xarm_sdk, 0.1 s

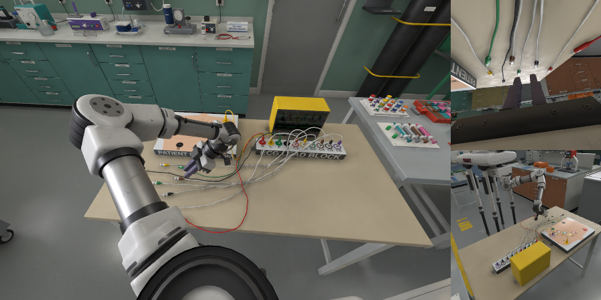R 679 32 902, -3 72 -69, -100 -7 -2, 17. Base. Camera 247 -17 1471, 66 -15 -74, -22 -98 0
arm.set_servo_cartesian([679.4, 32.3, 902.0, -178.4, 46.2, -85.1])
arm.set_gripper_position(133)
base.move(0.0, 0.0, 0.0)

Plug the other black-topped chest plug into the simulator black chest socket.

arm.set_servo_cartesian([648.5, 51.5, 875.9, -178.7, 53.0, -89.3])
base.move(0.1, 0.1, 0.0)
